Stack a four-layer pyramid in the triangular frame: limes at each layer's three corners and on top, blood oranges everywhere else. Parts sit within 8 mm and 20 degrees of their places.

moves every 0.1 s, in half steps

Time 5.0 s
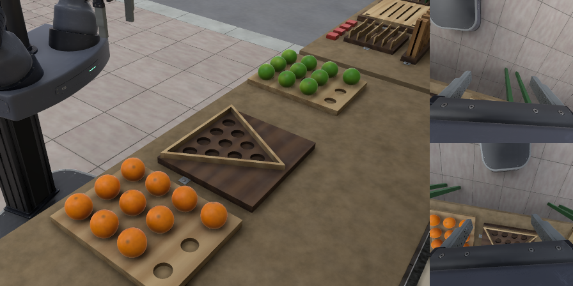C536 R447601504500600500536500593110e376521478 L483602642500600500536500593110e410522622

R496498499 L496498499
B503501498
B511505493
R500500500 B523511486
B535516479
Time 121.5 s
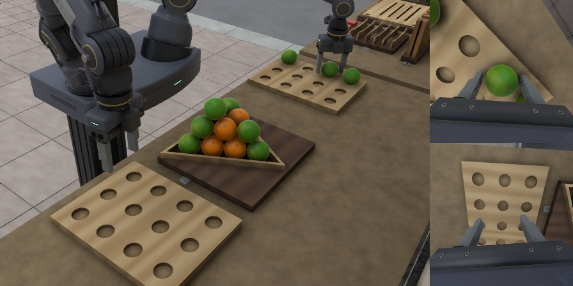C536 R462636416500600500547500588070e419527459 L609666588500600500600500506070e549558600

L498498500
L498498500500500500483
hold
hold
hold
hold
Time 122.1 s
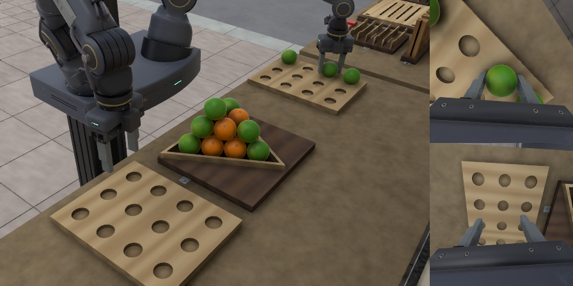C536 R463636416500600500547500588070e419527459 L609666588500600500600500506056e549558599

hold
L496482497
L493452495
L479430480
L459424458
L441440436
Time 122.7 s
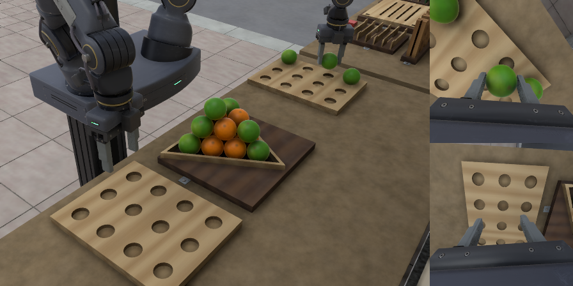C536 R462636416500600500547500588070e419527459 L605655584500600500600500506056e543550598

L429454425
L422464420
L422472420
L422476416
L422478418
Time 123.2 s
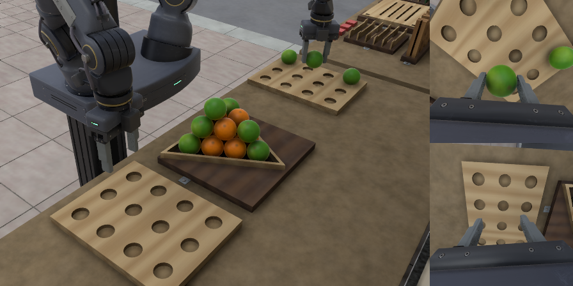C536 R462636416500600500547500588070e419527459 L588647565501600500600499506056e533538592

L424478418
L424478418
L422478418
L422478420
L424478420
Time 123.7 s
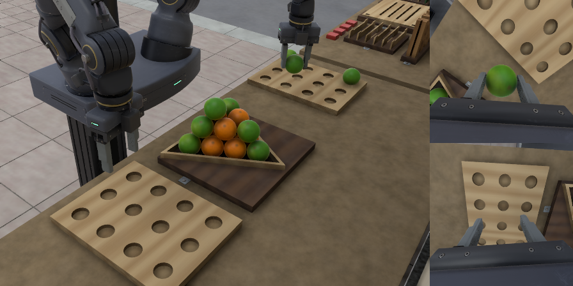C536 R462636416500600500547500588070e419527459 L566641542501600500600499506056e526532586

L424478420
L422478416
L422478418
L424478420
L424478420
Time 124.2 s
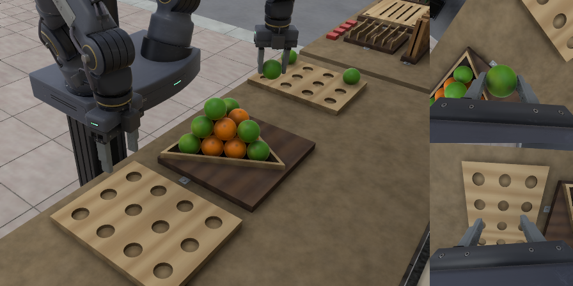C536 R462636416500600500547500588070e419527459 L547636520501600500600499506056e522529577

L424478420
L422480420
L422482418
L424486420
L429494425
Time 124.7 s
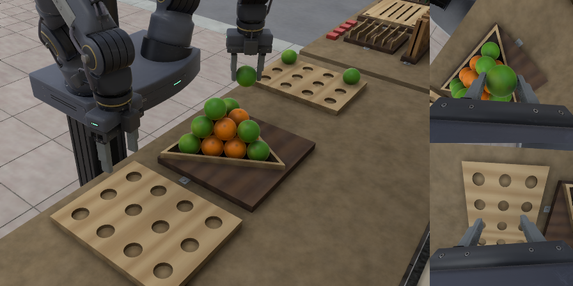C536 R462636416500600500547500588070e419527459 L527631499500600500600500506056e519529564

L440506440
L463512460
L483506483
hold
hold
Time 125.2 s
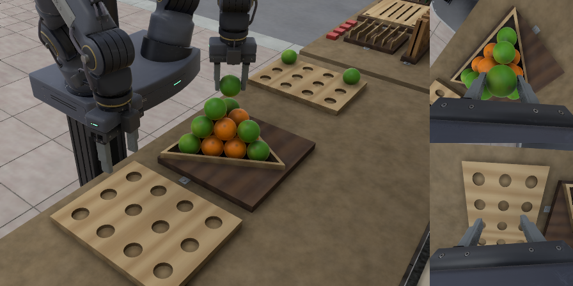C536 R462636416500600500547500588070e419527459 L519633490500600500600500506056e518531555

hold
hold
L501498504
L501500506
L501500506
hold
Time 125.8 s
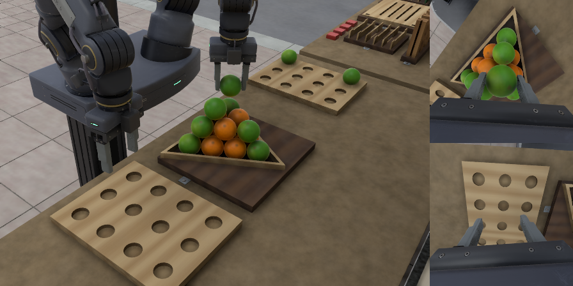C536 R462636416500600500547500588070e419527459 L519633491500600500600500506056e518531556

hold
hold
L500518502e512510492
L500536502
L500544500
L498534498
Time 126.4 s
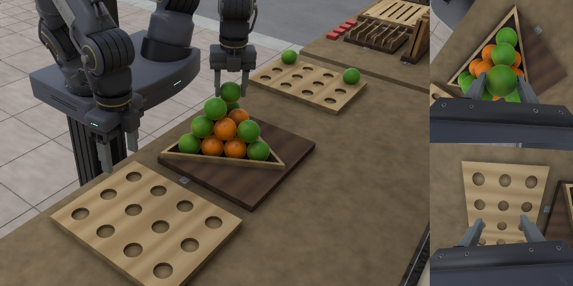C536 R462636416500600500547500588070e419527459 L519639490500600500600500506056e520533553

L496522499
L498512502500500500514
hold
L500500502
hold
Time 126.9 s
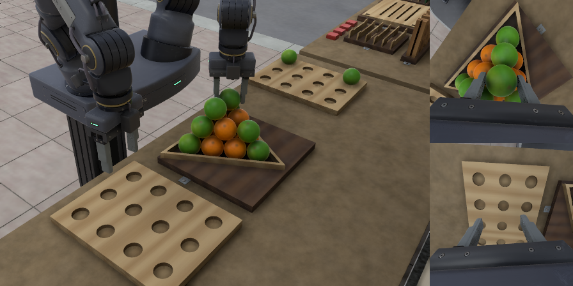C536 R462636416500600500547500588070e419527459 L519643490500600500600500506064e521534550

hold
hold
L500494502
L499468504
L502440509500498500500
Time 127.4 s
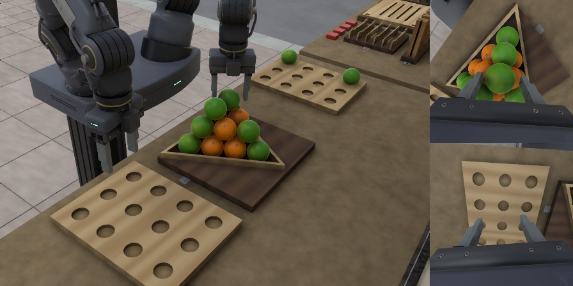C536 R462636416500600500547500588070e419527459 L519639490500600500600500506070e520534552

L517434538498492500500
L533446571500486500500
L545476596500484500500
L547498605500482500500
L549512607500482500500
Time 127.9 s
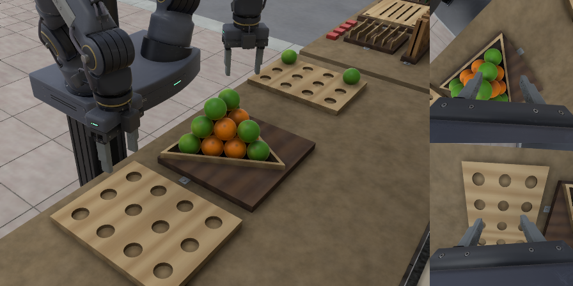C536 R462636416500600500547500588070e419527459 L528631510500600499598500519070e517527571

L549516605500482500500
L548520603502482500500
L547520605502482500500
L549520607500482500500
L549520605500482500500
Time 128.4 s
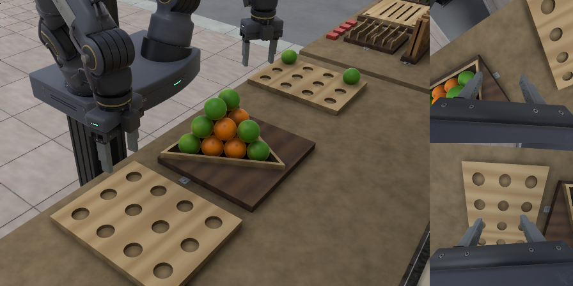C536 R462636416500600500547500588070e419527459 L541636537500600499594501535070e514525587

L549520605500482498500
L549520605500482498500
L547520605502482500500
L546520602502480500500
L548520603500480498500
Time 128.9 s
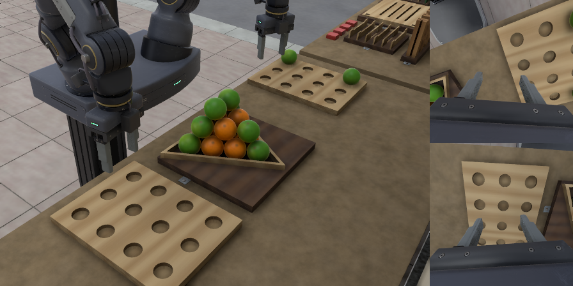C536 R462636416500600500547500588070e419527459 L554642563500600500587500550070e512525595

L548518603500482498500
L549518605500482500500
L547520605502482500500
L549522607502482498500
L549520605500482498500
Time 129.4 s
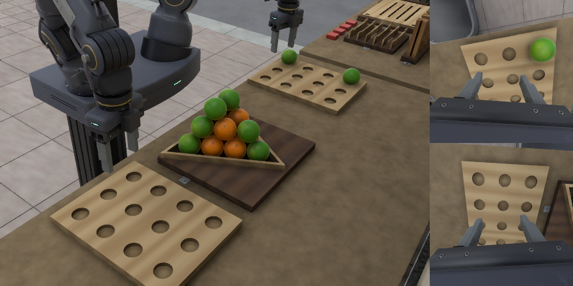C536 R462636416500600500547500588070e419527459 L566647590500600500577500563070e516528598

L548522603500482500500
L546522600500482500500
L538524587500486498500
L530524567500492498500
L515516538
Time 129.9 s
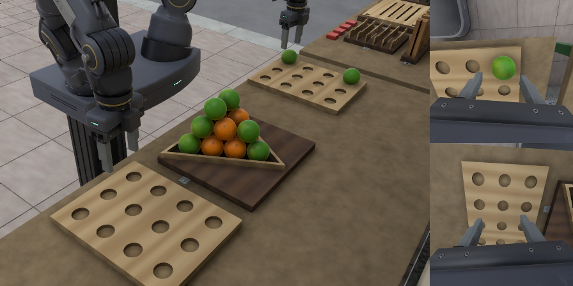C536 R462636416500600500547500588070e419527459 L577653611500600500570500572070e525535603

hold
hold
hold
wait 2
L498498498
L496498497
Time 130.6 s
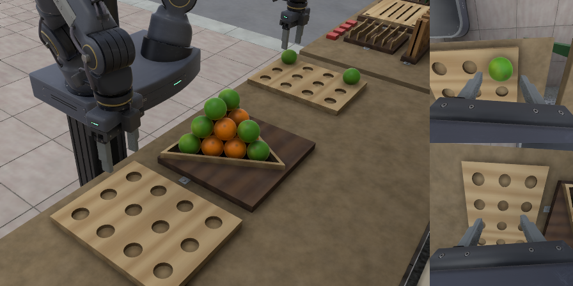C536 R462636416500600500547500588070e419527459 L577653612500600500570500572070e526536603

hold
hold
hold
L500526500
L500552500
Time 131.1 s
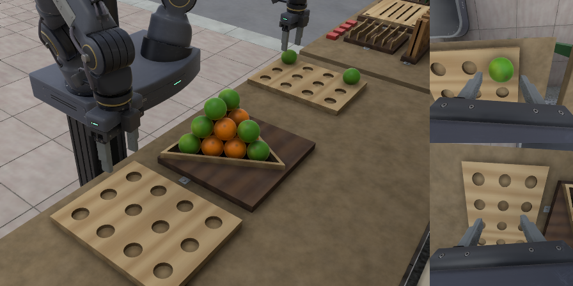C536 R462636416500600500547500588070e419527459 L577657611500600500570500572070e527536603

L498560500
L498548502
L498530502
L498516502
hold
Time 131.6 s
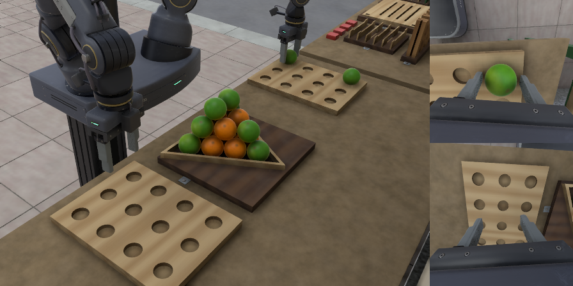C536 R462636416500600500547500588070e419527459 L577666612500600500570500572070e534542604

L498500500
hold
L498500500500500500483
hold
hold
hold
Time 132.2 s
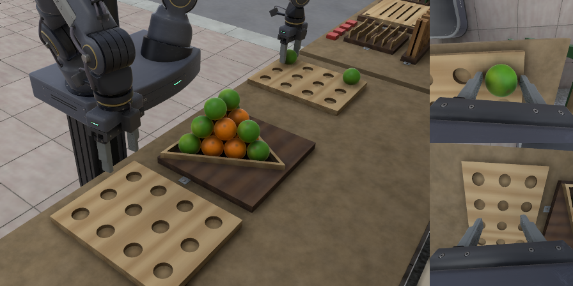C536 R462636416500600500547500588070e419527459 L577666611500600500570500572065e534542604

hold
hold
hold
hold
L498480498
L497452493
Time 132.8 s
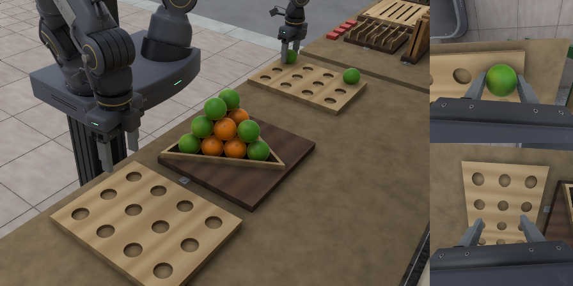C536 R463636416500600500547500588070e419527459 L577665611500600500570500572056e534542604

L488430475
L476428445
L467438416
L460452399
L459466396
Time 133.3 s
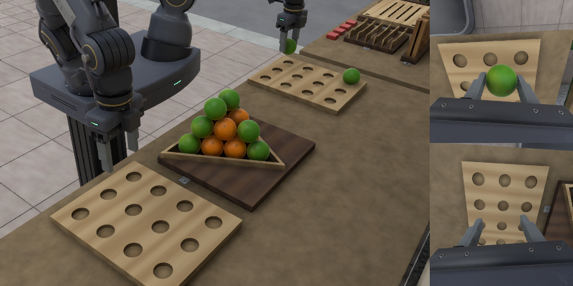C536 R462636416500600500547500588070e419527459 L571650596501600500570500572056e521531599

L457474396
L457476394
L457478392
L459478393
L459478393
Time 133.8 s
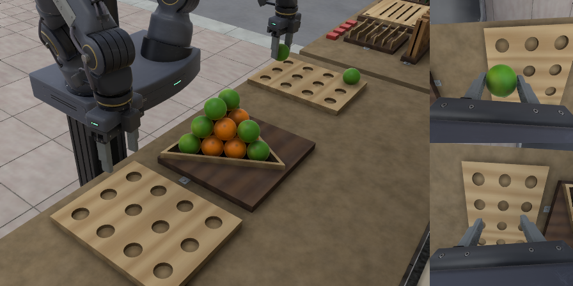C536 R462636416500600500547500588070e419527459 L561644569500600500570500572056e515526593

L457478394
L457478396
L459480396
L459478394
L459478396
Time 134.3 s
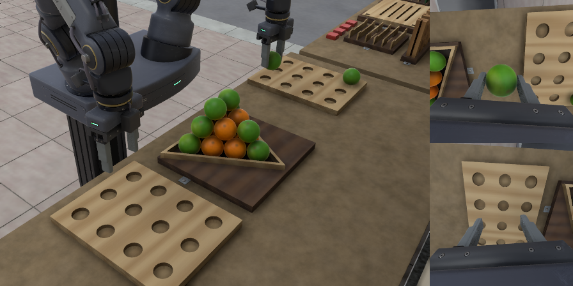C536 R462636416500600500547500588070e419527459 L550639541500600500570500572056e515525585

L459478396
L459480396
L459478394
L459478396
L459478394
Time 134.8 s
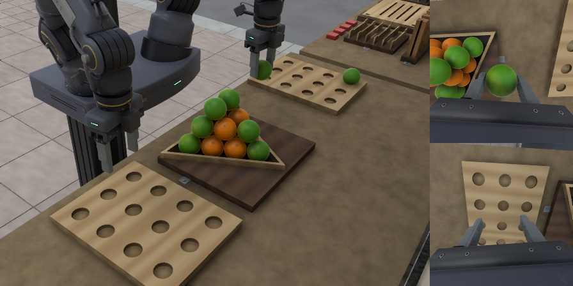C536 R462636416500600500547500588070e419527459 L540634514500600500570500572056e516526571

L459480394
L459480396
L459482396
L459488394
L465502408
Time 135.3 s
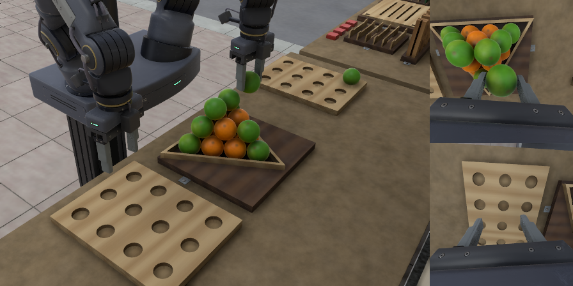C536 R462636416500600500547500588070e419527459 L529629486500600500570500572056e515530552

L469518425
L480522455
L493512484
L500502500
hold
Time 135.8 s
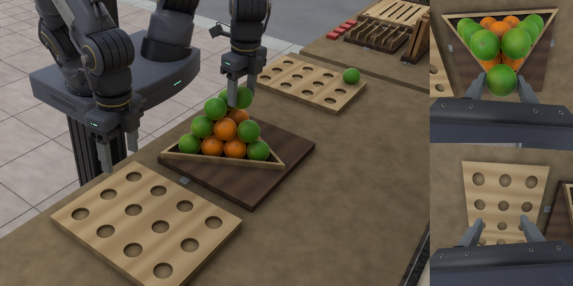C536 R462636416500600500547500588070e419527459 L525633475500600500570500572056e514535542

L500498502
L500508502e511508496
L499528504
L500542508
L497542507
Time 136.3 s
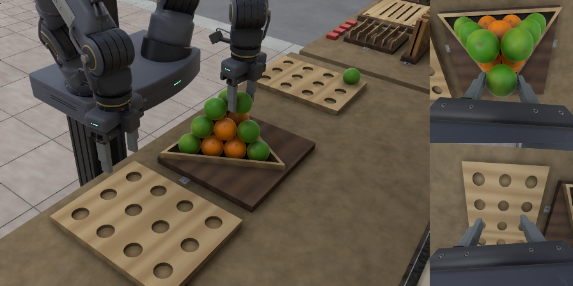C536 R462636416500600500547500588070e419527459 L525638476500600500570500572056e516537541

L497528506
L497516506
L499508504500500500514
L499502504
hold
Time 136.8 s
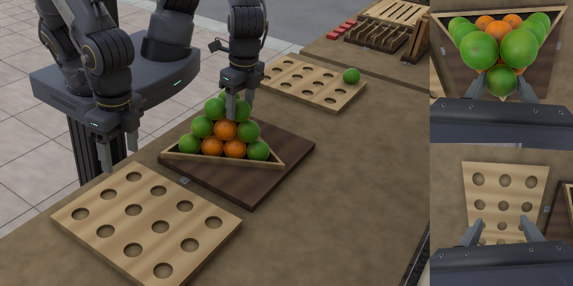C536 R462636416500600500547500588070e419527459 L525643476500600500570500572056e517538539

hold
hold
hold
L499482504
L499454504
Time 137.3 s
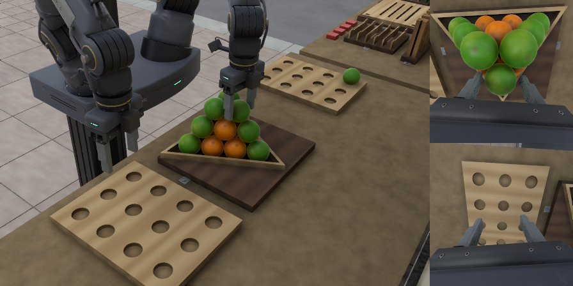C536 R462636416500600500547500588070e419527459 L525642476500600500570500572070e517537540

L513438517
L539442542
L565460565
L577486578
L578504580
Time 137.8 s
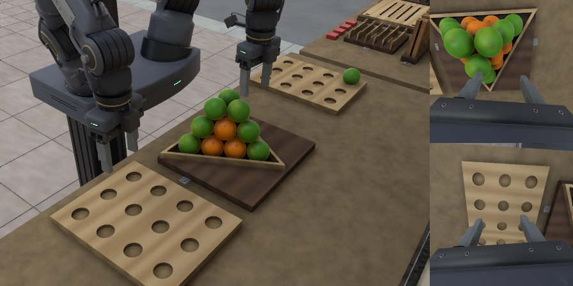C536 R462636416500600500547500588070e419527459 L536630487500600500570500572070e519532553

L576514580
L578516580
L576518580
L578518580
L578518580
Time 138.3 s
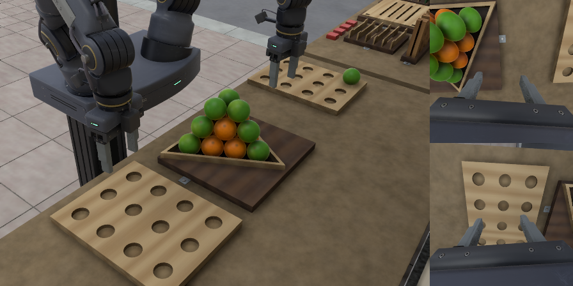C536 R462636416500600500547500588070e419527459 L556635507500600500570500572070e525532564

L578516580
L576516580
L578518580
L578518580500500500500
L577518578
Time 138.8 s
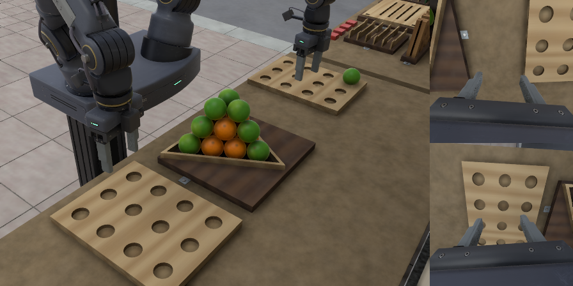C536 R462636416500600500547500588070e419527459 L576640528500600500570500572070e531536573

L577516578
L576516580
L576518580
L575518577
L575518577
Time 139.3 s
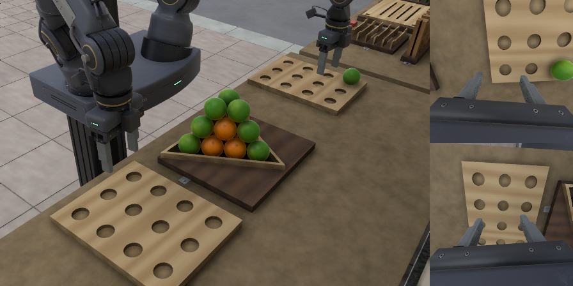C536 R462636416500600500547500588070e419527459 L596645547499600500570501572070e539543579

L578516580
L576518580
L576520580
L577520578
L568520570
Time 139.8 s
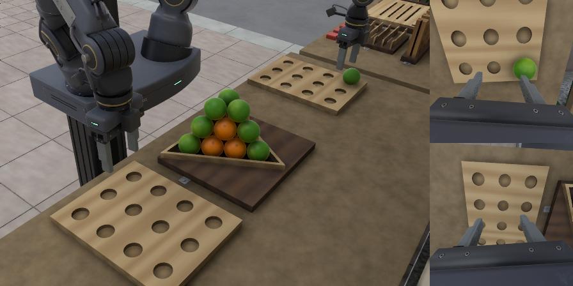C536 R462636416500600500547500588070e419527459 L617649567499600500570501572070e549555585

L558522560
L536518537
L517508517
L501500504
hold
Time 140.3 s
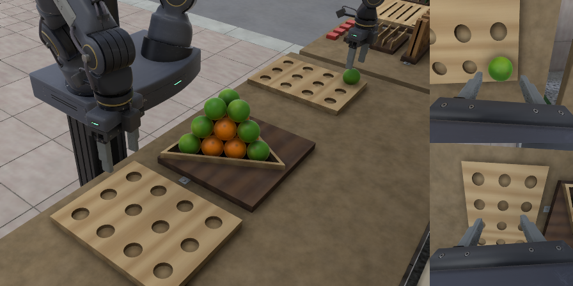C536 R463636416500600500547500588070e419527459 L625653576500600500570500572070e554564587

hold
hold
L498524498
L498550498
L498560500
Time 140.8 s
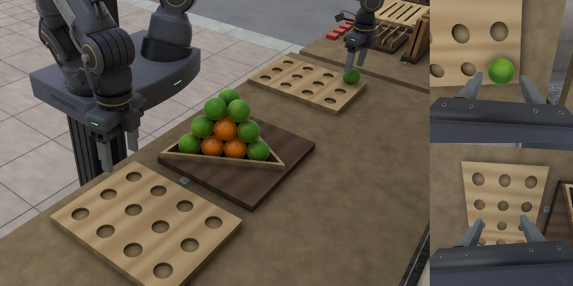C536 R462636416500600500547500588070e419527459 L625659576500600500570500572070e555566587

L498548500
L498532500
L498516500
hold
hold
